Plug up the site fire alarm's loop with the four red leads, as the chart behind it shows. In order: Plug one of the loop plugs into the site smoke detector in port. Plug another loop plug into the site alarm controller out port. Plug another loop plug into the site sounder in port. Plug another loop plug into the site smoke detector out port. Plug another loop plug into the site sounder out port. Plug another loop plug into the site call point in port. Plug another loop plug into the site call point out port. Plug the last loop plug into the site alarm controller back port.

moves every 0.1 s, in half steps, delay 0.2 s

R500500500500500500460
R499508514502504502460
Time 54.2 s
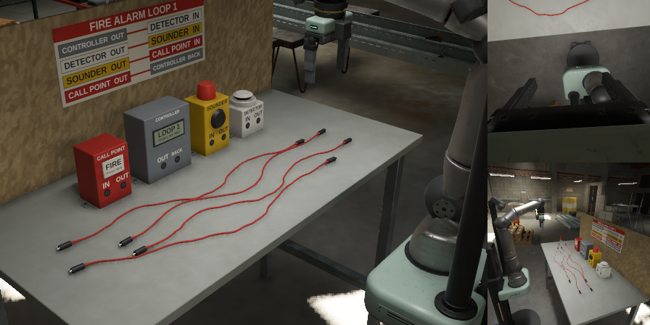C528 R542609564500600500566500576110e624583543

R497520534504512503460
R496534560505522505462
R494546580507528507500
R496550591509532508500
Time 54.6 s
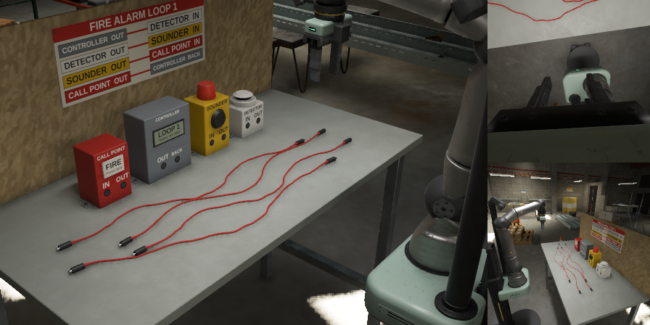C528 R542615574497600503574500567032e624583543

R496552591511532508500
R495554593513532507500
R495552593513534507500
R495554593511534506500
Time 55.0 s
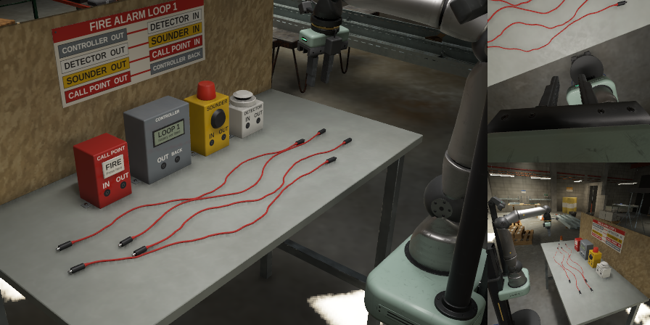C528 R541625592494599511587500550032e623583544

R497554593511532504500
R497554593513532505500
R496554591513534505500
R496554591514534503500
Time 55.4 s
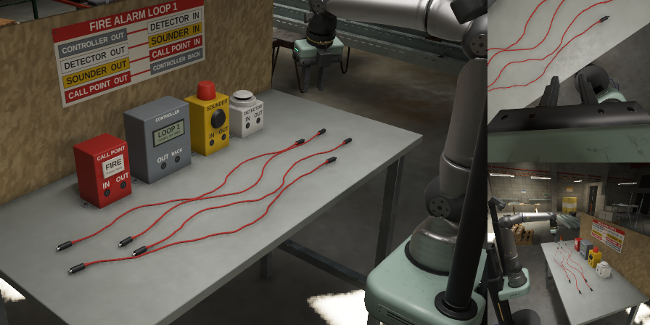C528 R541637612494598521596500526032e618583548

R498558591514532501500
R498558589514532501500
R498556589512534500500
R496558589512534500500
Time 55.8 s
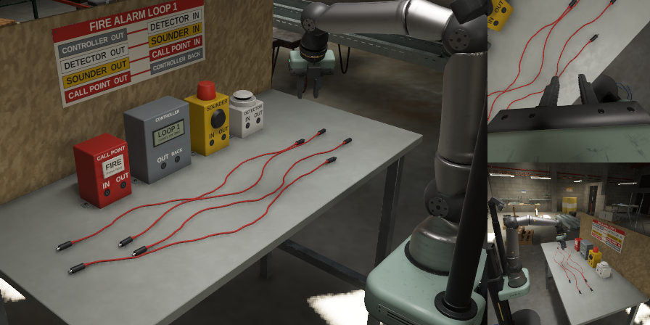C528 R541649632500595531600500501032e610583557

R499560587515532499500
R499560586515532499500
R499560586513532498500
R499564586513532497500
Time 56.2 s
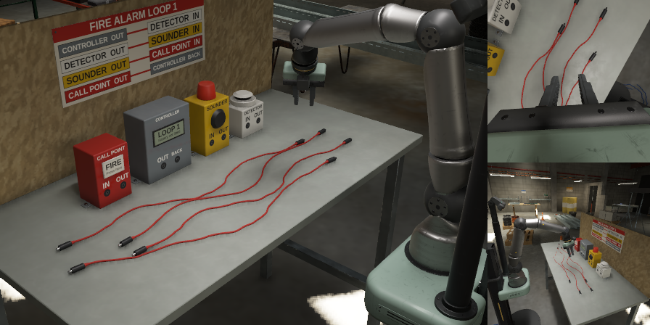C528 R541662652510592538597500476032e599587569

R499566584513532495500
R500568580513534495500
R501570576511534494500
R500574569511532494500
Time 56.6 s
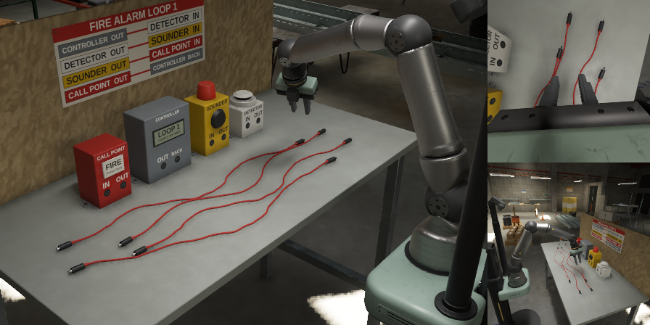C528 R541679672525587542586500449032e585595583

R499578563512532492500
R501574547509526494500
R500560529507518495500
R502536513505510497500
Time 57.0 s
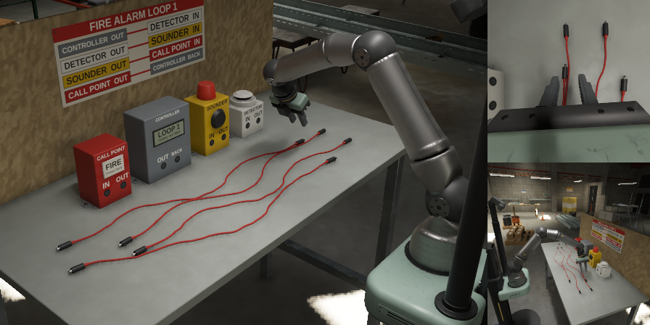C528 R542693683538583541574499433032e572608595

R500516502
hold
hold
R500502502500502502489
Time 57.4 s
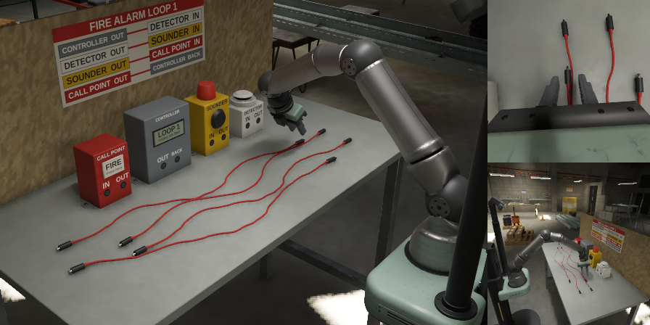C528 R542698685541582541571500430032e568611597

R502518509500504502500
R505534515500506500500
R505538515500508500500
R504534509
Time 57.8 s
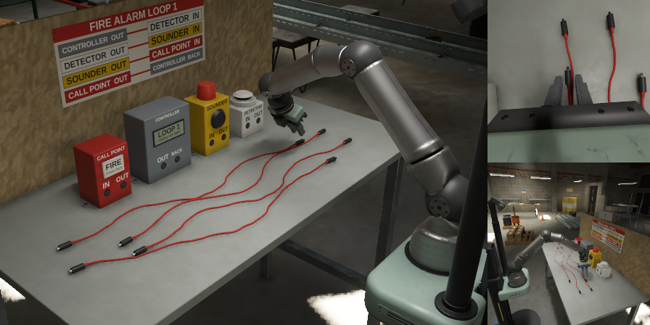C528 R542702687541582539569500428021e567614599

R503524505500502500500
R499514504
R489508512
R482504519
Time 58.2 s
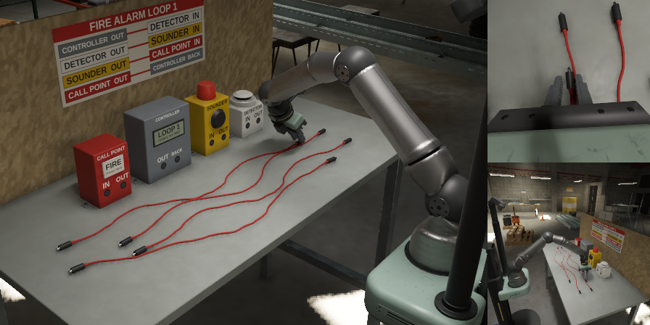C528 R543708688542582538567500426021e565617601

R485504513
R495506505
R500506500
R500506500
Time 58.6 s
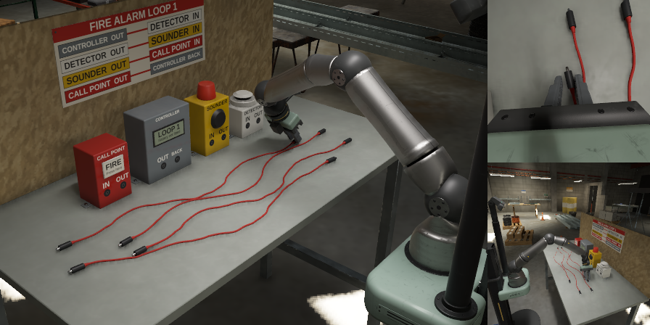C528 R540709691542582538567500426021e564620603

R500504500
hold
R500500500500500500479
hold
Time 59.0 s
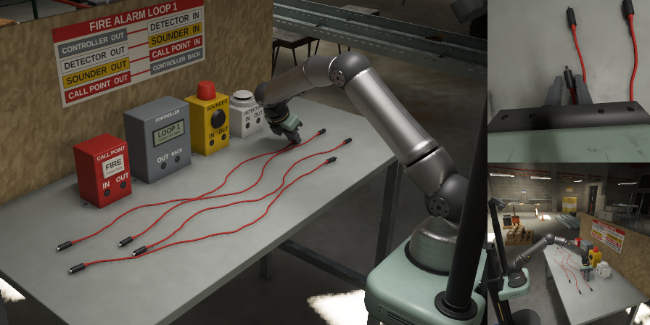C528 R540710691542582538567500426021e563621604

hold
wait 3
R509478504500496500500
R520458510500492500500
R541446521500482500500
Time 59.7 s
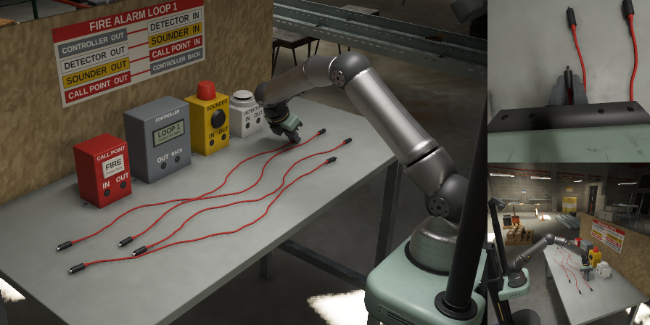C528 R541709691542582538567500426012e564619603

R557448532500474500500e560450494
R572454539500470500500
R578468540500470500500
R580480541500470500500
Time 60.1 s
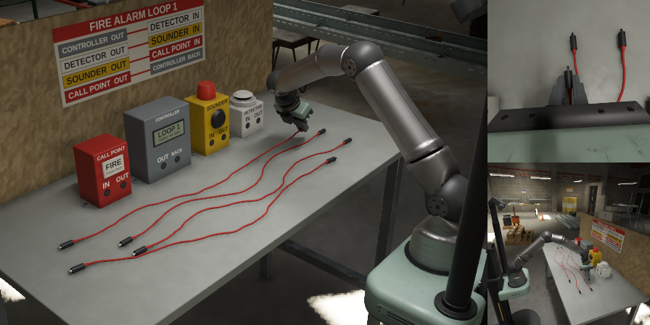C528 R551698696536582545578500437012e576610602

R581488541500470500500
R567494534500478500500
R546496524502486500500
R522500513
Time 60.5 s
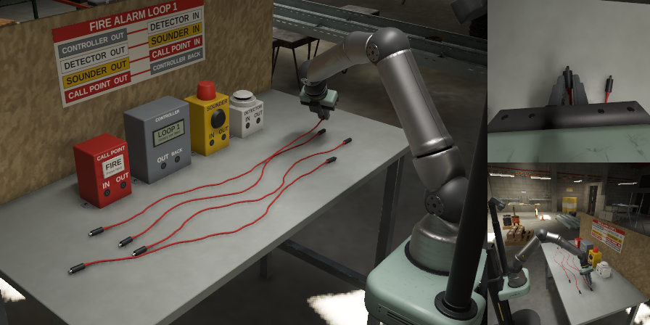C528 R568694705525582551590500456012e588604602

R507500504500498500500
R500500500
hold
R498498500
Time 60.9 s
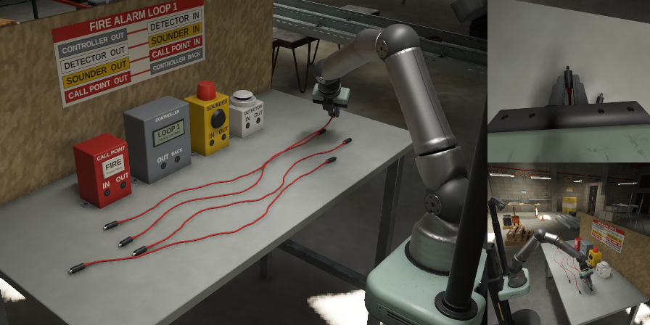C528 R573694707522582553592500461012e590603602

R487486495500494500500
R471472492500488500500
R456472487500478500500
R442480482500468500500
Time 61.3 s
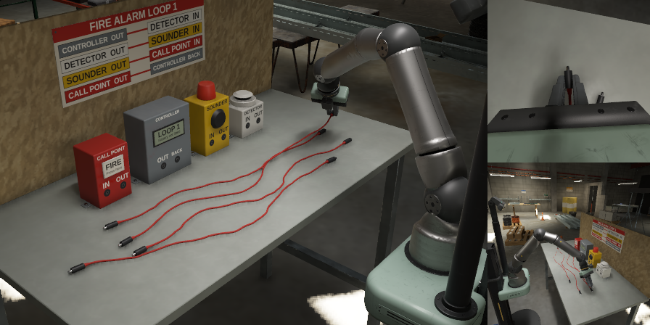C528 R570690707520582554594500465012e590602601

R437486481500464500500
R433490478500462500500
R433496480500462500500
R435496479500462500500
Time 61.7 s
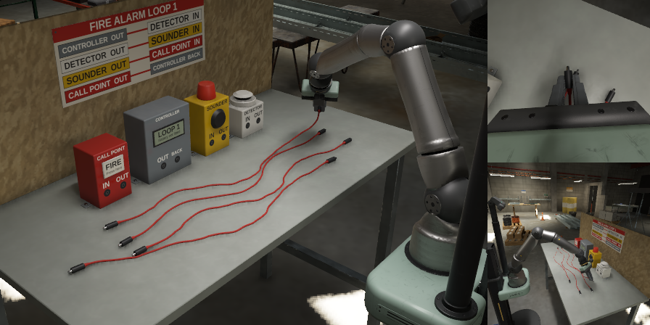C528 R556687703506582557600500490012e592600598

R435498479500462500500
R433500478500462502500
R435504479498462502500
R435506479500462500500e514508519
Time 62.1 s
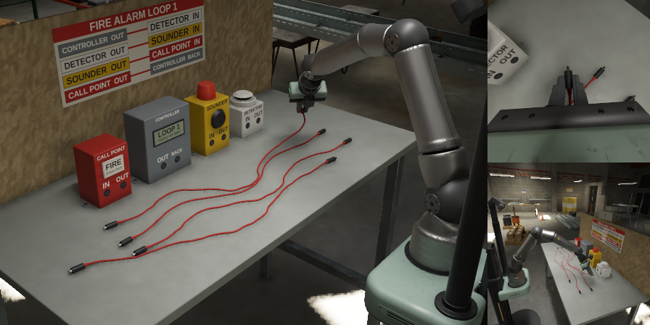C528 R541687698489582557598500519012e594599598

R433510480500464500500
R434514483500464500500
R436520485500462502500
R440526486500462502500
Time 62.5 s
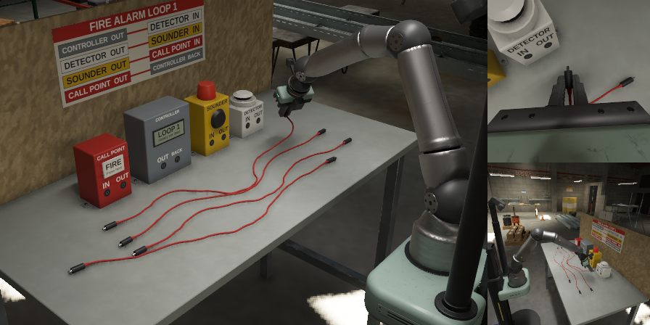C528 R526689694474582551589499546012e596602603

R445538491500462500500
R452544496500464500500
R467542501500472502500
R481532504500482502500
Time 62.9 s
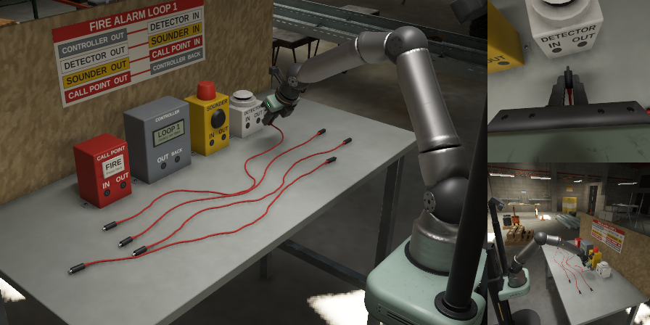C528 R513698692459582540570500571012e598609613

R491518502500490500500
hold
hold
hold
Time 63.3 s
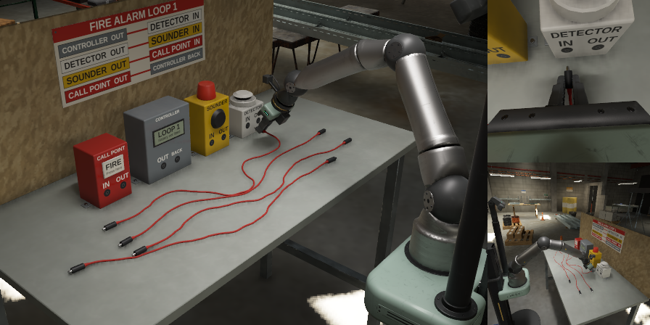C528 R512701692457582538565500576012e599613618

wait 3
R490500508
R480500518
R478502518
R483500515
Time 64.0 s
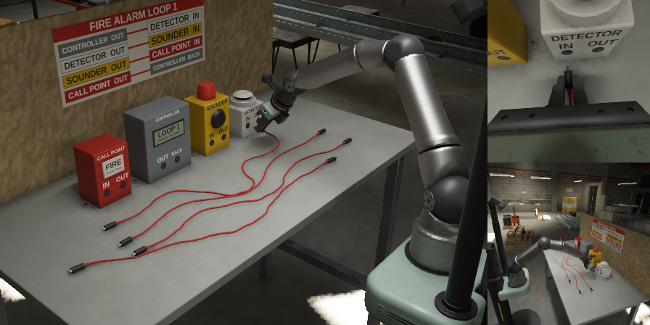C528 R509701694457582537565500576012e598615619

R485500513
R487500512
R488500510
R485498511
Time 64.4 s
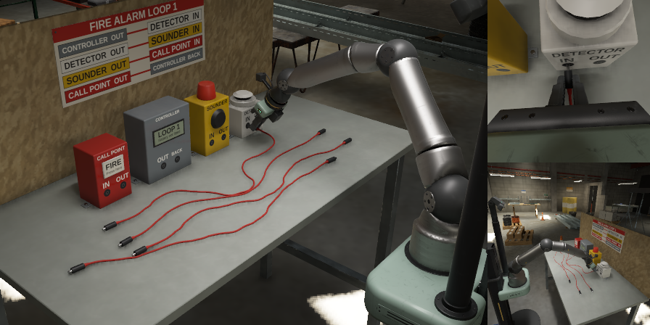C528 R506701697457582537565500576012e595618621

R485498511
R483498513
hold
hold
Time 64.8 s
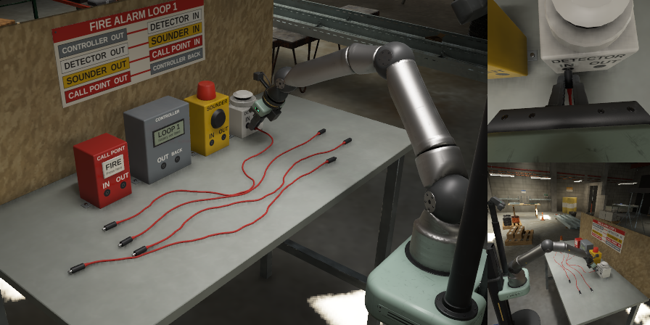C528 R505701699458583537565500576012e593621622

hold
R495498503
R500500498
hold
hold
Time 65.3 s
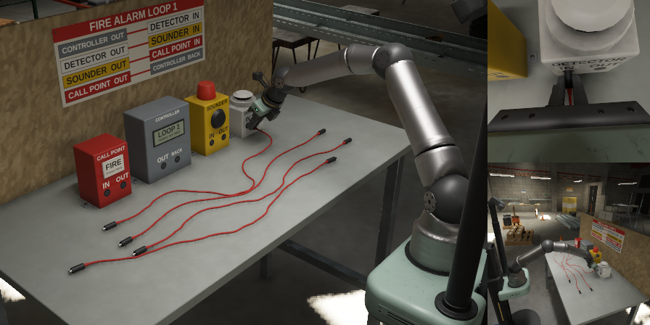C528 R505701699457583537566500576012e594620622

R500500498500500500520
hold
hold
hold
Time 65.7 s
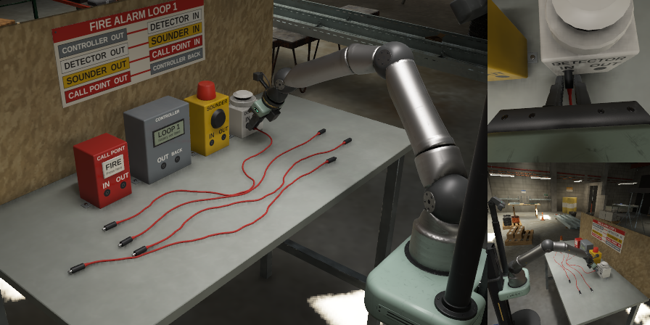C528 R505701699457582538566500575032e594620622

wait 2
R509480487
R514458470500496500500
R503446445500486500500
R487450424500478500504e535464477
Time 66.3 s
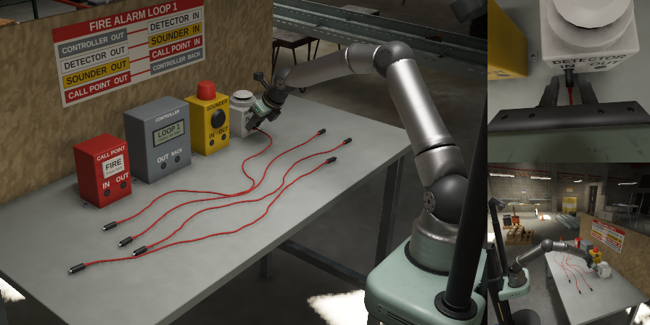C528 R506698697457582538565500576032e596616619

R467460412500474500500
R451476410500474502500
R436492412500474502500
R434496413500474500500
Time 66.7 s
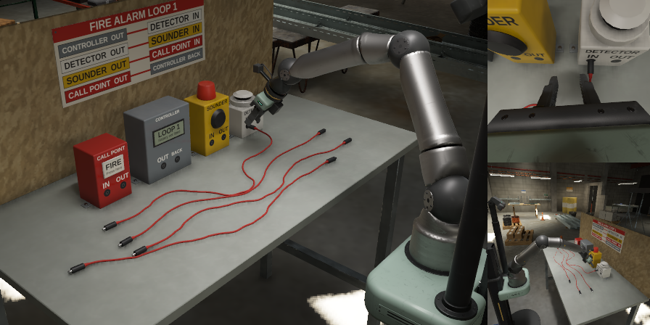C528 R501688680451582530552500585036e600609614

R434498413500474500500
R434500413500474500500
R436500415500474502500
R436500415500474502500
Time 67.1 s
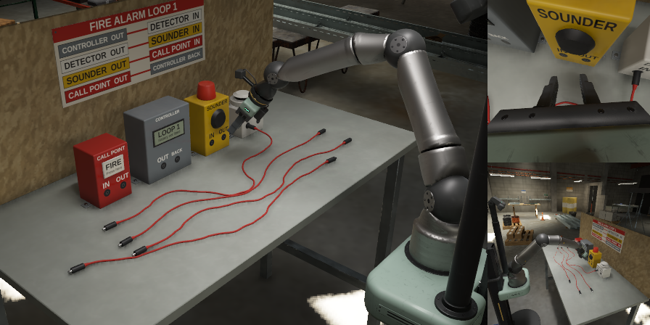C528 R485688658445581519532500595036e595609612

R434500413500474500500e467518503
R434500413500476500500
R436500415500476502500
R436500414500474502500
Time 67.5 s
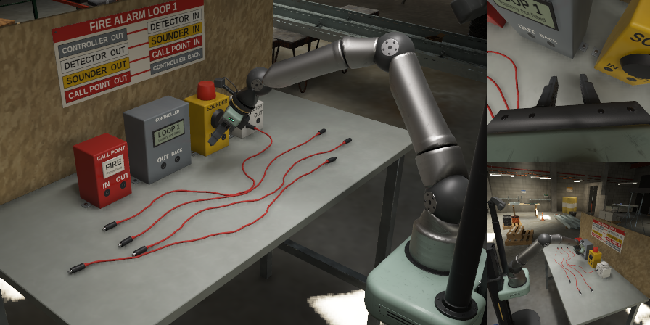C528 R472688641442581509515500599036e587613612

R436500414500474500500
R436500415500474500500
R434500413500474502500
R436500414500474502500
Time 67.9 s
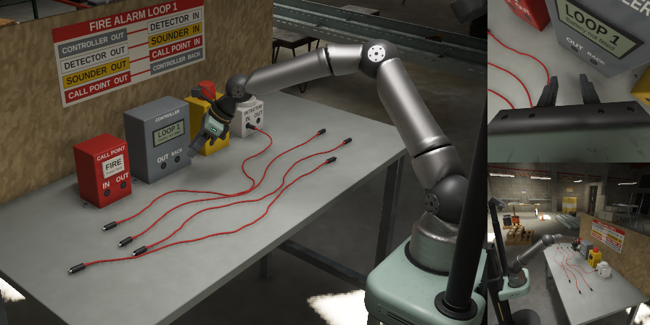C528 R457688623441581498495499600036e577618611

R438500414500474500500e442540492
R436500414498476500500
R436500415498476502500
R436502412500474502500
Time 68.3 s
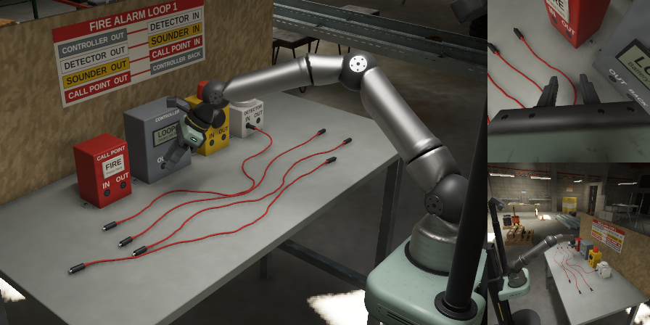C528 R443688604443581486476500597036e564626609

R437506416500474502500
R437514416500474502500
R441526419500476502500
R445536421500476500500
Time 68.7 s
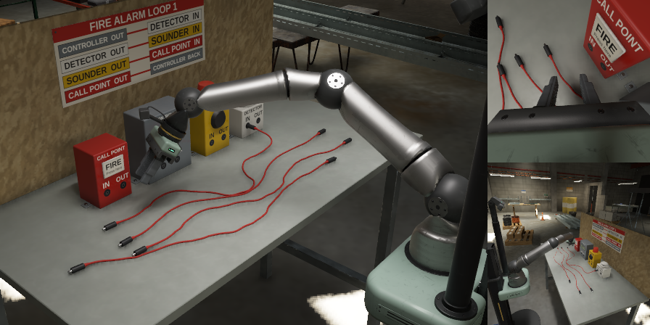C528 R429689585446580474457500590036e548637601

R459540443500482500500
R475536464500488502500
R489520485
hold
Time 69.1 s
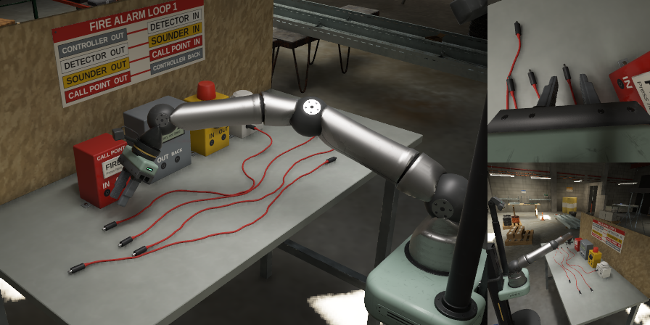C528 R418697570451580466443501582036e537649592

hold
hold
R493522494
R487542491500502500500
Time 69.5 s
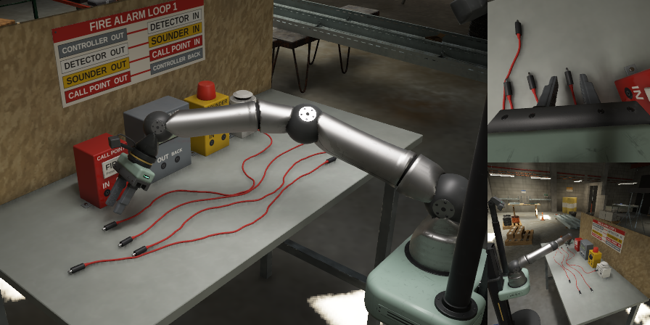C528 R417698569451580465442500582036e536650591

R487546491
R493536494
R497528495
R500518498
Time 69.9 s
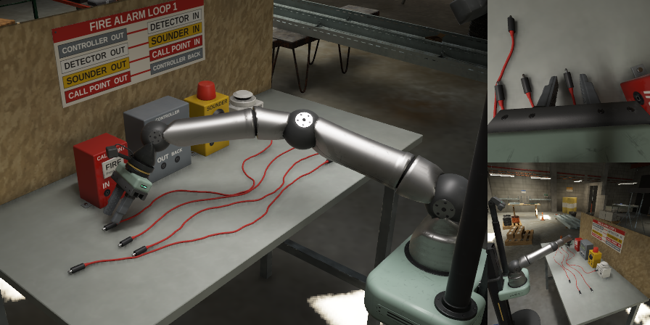C528 R415707567450580465443500582036e534655590

R500508502
hold
hold
R500500498500500500464
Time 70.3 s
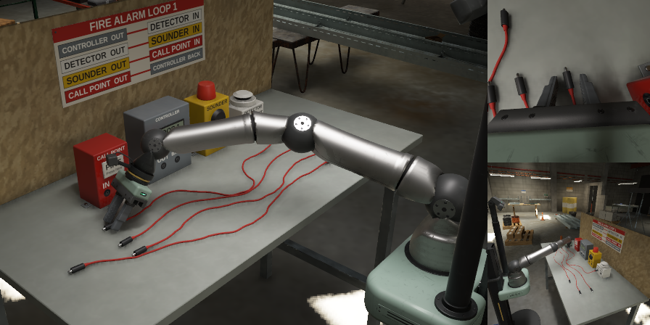C528 R415709567451580465443500582036e534656590

hold
R500500500
hold
hold
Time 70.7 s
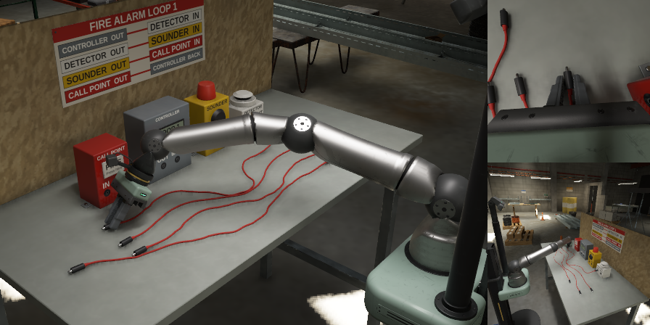C528 R415709567451580465443500582012e534656590

hold
R502480502500504500500
R505458507500510500500e513472509
R511442517500522500500
R515440526500532500500
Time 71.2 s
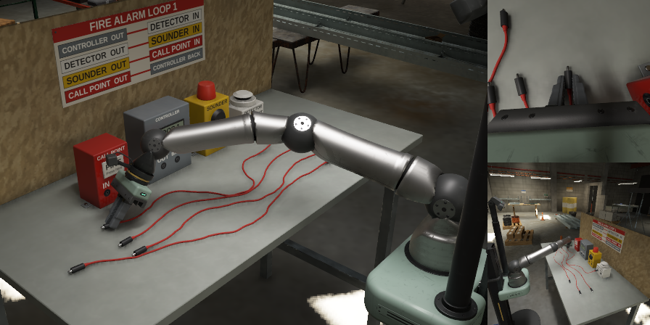C528 R415707568450580466445500583012e535653591

R524442533500534500500
R532450541500534498500
R537460550500536498500
R540470553500536500500
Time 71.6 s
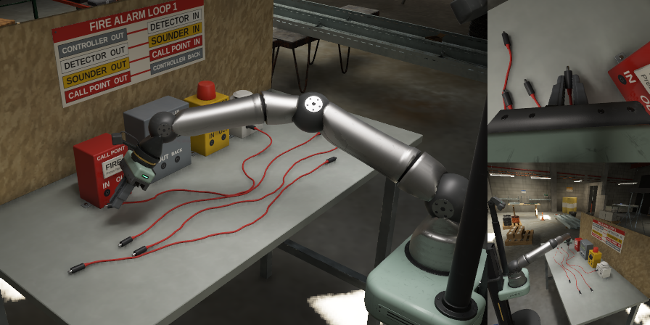C528 R420693575443580481469500595012e543636593

R544480556500534500500
R545486558500534498500
R546492556500536498500
R547496559502536500500e538452485
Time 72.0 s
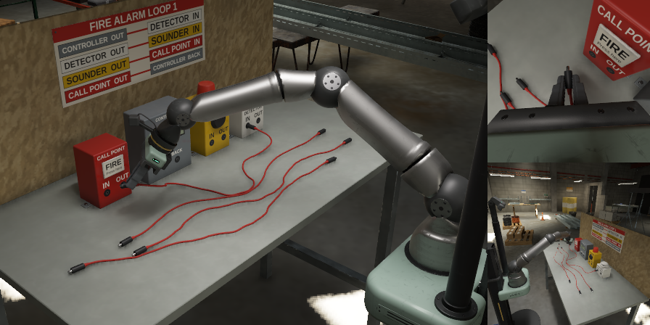C528 R428688586440580495492500600012e553622593

R547498559502536500500
R547504561500536498500
R545508558500534498500
R545510560500534500500
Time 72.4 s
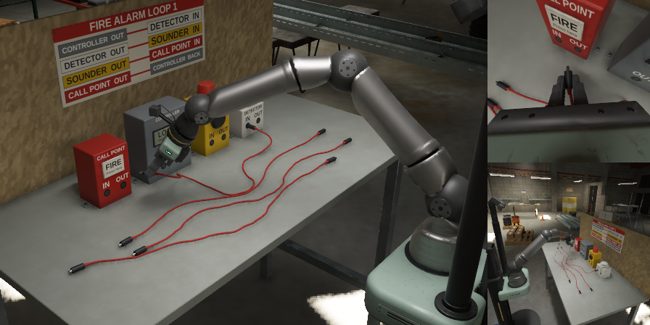C528 R439687598441580512520500598012e561612588

R541518559500536500500
R537526559500536500500
R528538555500536498500
R519546549500534498500
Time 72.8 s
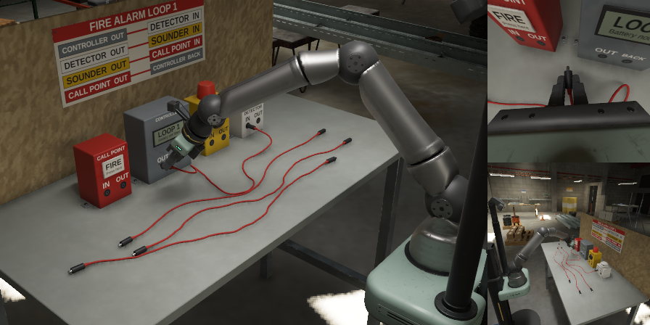C528 R449691612446580527545500589012e562608583

R507546534502526500500
R500536520502518500500
R496520507
R497506504500502500500
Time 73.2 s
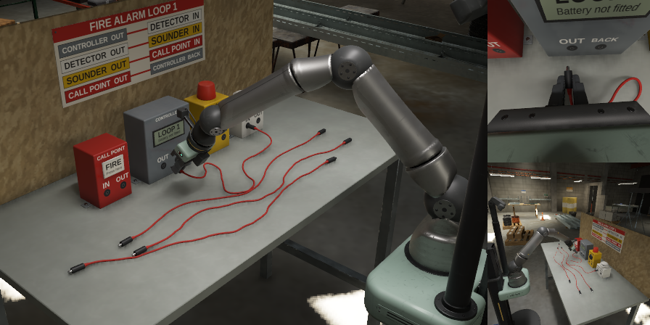C528 R452700621454580539564500577012e556611579

hold
R500500498
hold
hold
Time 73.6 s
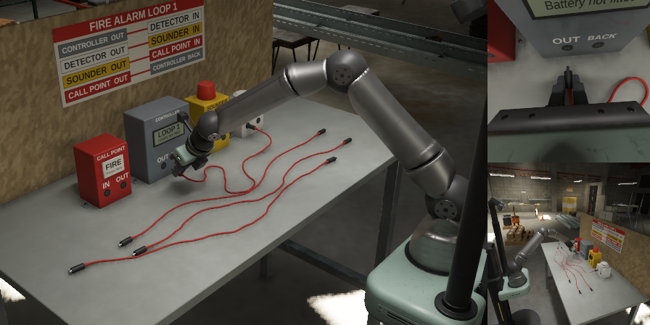C528 R452702622455580540565500576012e556612579

R487500514497500495500
R474498527493500493500
R476500530493500494500
R482500517
R485500511500500500500
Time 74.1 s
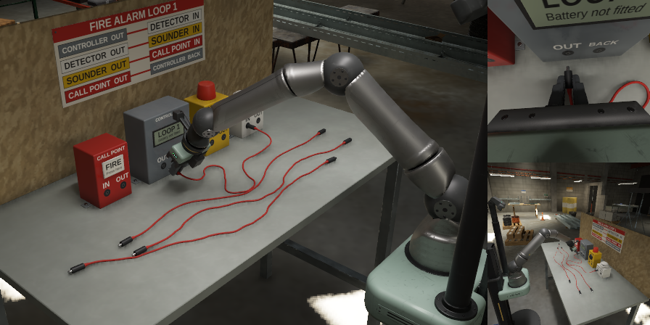C528 R448701625458583537566500576012e554617585

R485500511
R487498512
R485500511
R485500513
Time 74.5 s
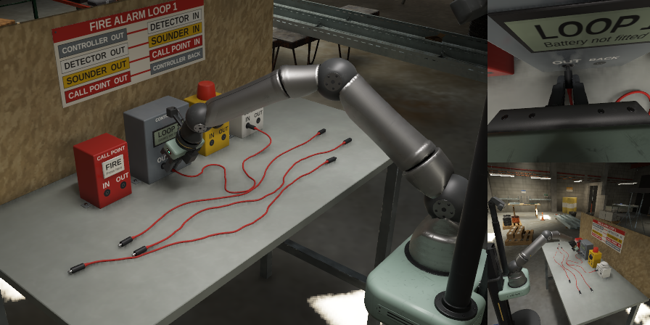C528 R445701628458583536566500576012e552620587

R483500513
R485500511
hold
hold
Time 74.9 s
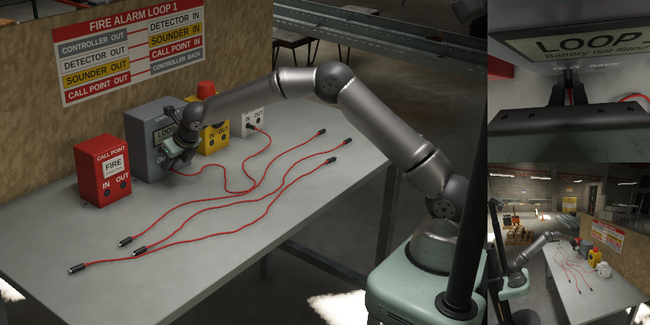C528 R444701629459584536566500575012e550622588

R495500503
R502500498
hold
R502500498
hold
